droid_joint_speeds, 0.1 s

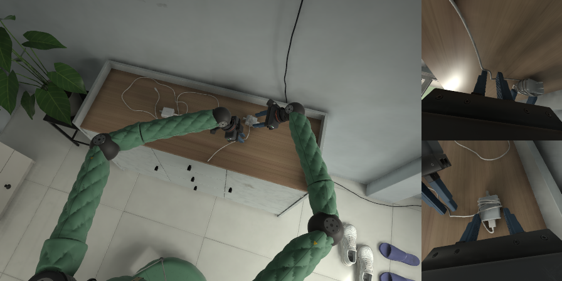R joints 83 38 -89 63 130 -69 102, 989 -221 783, -2 71 -70, 100 4 0, 51. L joints 78 16 -82 79 89 -64 -23, 880 -174 777, 6 -50 -87, 99 12 0, 20. Torso joints 506. Camera 321 -218 2011, 37 14 -92, 29 -96 -2

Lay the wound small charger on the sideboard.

[0.09, 0.09, 0.07, -0.02, 0.00, -0.18, 0.01, 0.54, 0.10, 0.12, 0.10, 0.16, 0.07, -0.14, 0.06, 0.81, 0.000]
